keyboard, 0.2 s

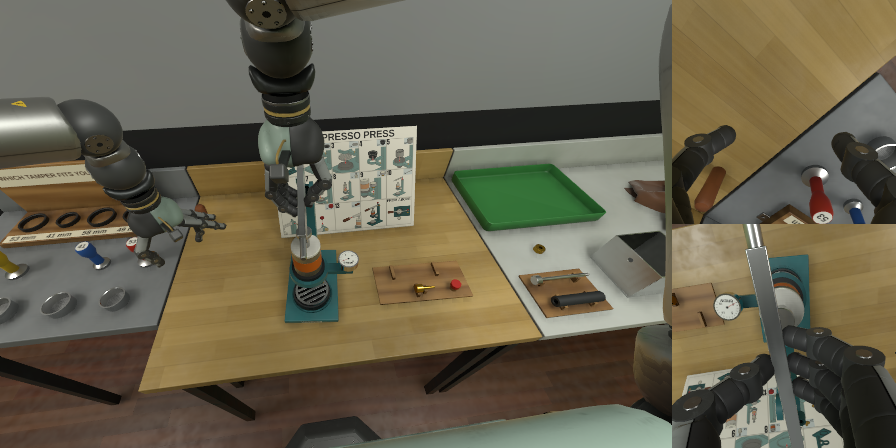R -62 312 338, 0 100 -1, -100 0 -2, 6, tips 0 -15 144, 23 7 146, 0 9 147, -23 11 145. L -362 495 371, -1 100 3, -68 1 -73, 74, tips 0 47 145, 23 -102 129, 0 -45 146, -23 -101 131. Base. Camera 642, 0 74 67, 100 0 0

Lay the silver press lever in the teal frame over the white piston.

R> d3 f14 s7 e4 j3 x6
